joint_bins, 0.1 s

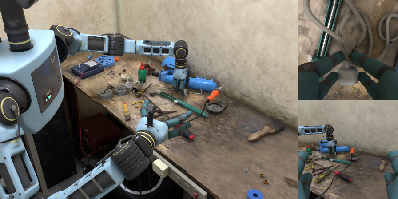R joints 17 27 -1 114 -83 66 -135, 499 -106 317, 35 93 -7, 94 -35 -1, 112, tips 19 -66 131, 19 66 131, -19 66 131, -19 -66 131. L joints 55 49 -49 57 61 -85 -111, 560 468 54, 6 5 -100, 35 93 7, 5, tips 18 10 132, 19 -11 132, -19 -23 134, -19 23 134. Torso joints 641. Camera 508 -789 812, -7 83 -55, 100 8 0

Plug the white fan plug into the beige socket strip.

128 128 128 128 128 128 128 255 128 128 128 128 128 128 128 128 128 128 128 128 128 128 128 128 128 128 128 0 128 125 127 128 132 126 128 130 127 128 126 126 128
